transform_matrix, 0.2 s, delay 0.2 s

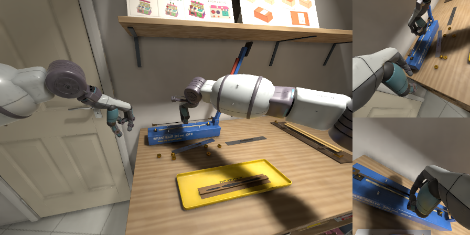R 877 126 116, 3 1 -100, 93 37 3, 0, tips 24 48 133, 28 66 135, 8 55 81. L 627 341 179, 0 -1 -100, -96 27 0, 14, tips 21 -34 153, 23 -83 154, 8 -54 93. Base. Head 14 26. Camera 266 23 447, 87 22 -44, 24 -97 0
right matrix: -0.368 0.929 0.029 0.877 0.930 0.368 0.015 0.126 0.003 0.032 -0.999 0.116; gripper: 0.000; thumb: 0.024 0.048 0.133; index: 0.028 0.066 0.135; middle: 0.008 0.055 0.081
left matrix: -0.268 -0.963 0.000 0.627 -0.963 0.268 -0.006 0.341 0.006 -0.002 -1.000 0.179; gripper: 0.014; thumb: 0.021 -0.034 0.153; index: 0.023 -0.083 0.154; middle: 0.008 -0.054 0.093
base: 0.000 0.000 0.000
head: 0.243 0.453

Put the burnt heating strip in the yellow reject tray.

right matrix: -0.360 0.933 0.021 0.811 0.933 0.360 0.005 0.081 -0.003 0.021 -1.000 0.128; thumb: 0.024 0.050 0.132; index: 0.029 0.063 0.134
left matrix: -0.268 -0.963 0.000 0.627 -0.963 0.268 -0.005 0.341 0.005 -0.002 -1.000 0.180; thumb: 0.022 -0.035 0.153
